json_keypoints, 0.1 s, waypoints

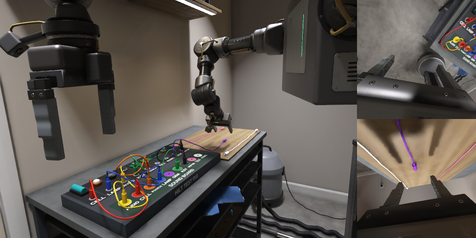R 353 -468 78, -18 -68 -71, 97 -25 0, 70. L 490 402 284, 0 0 -100, 0 -100 0, 110. Base. Camera 276 676 364, 26 -95 -19, -97 -25 -5
{"right": {"points": [374.4, -386.0, 163.6, 309.2, -456.4, 78.6, 396.5, -479.1, 78.3]}, "left": {"points": [490.4, 401.9, 403.5, 490.4, 336.8, 283.6, 490.3, 466.8, 283.4]}, "base": [0.0, 0.0, 0.000]}

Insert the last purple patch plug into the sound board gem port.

{"right": {"points": [374.1, -387.2, 164.7, 309.0, -456.3, 78.5, 396.2, -479.5, 78.5]}, "left": {"points": [489.9, 400.5, 404.4, 490.1, 335.5, 284.4, 490.0, 465.5, 284.4]}}
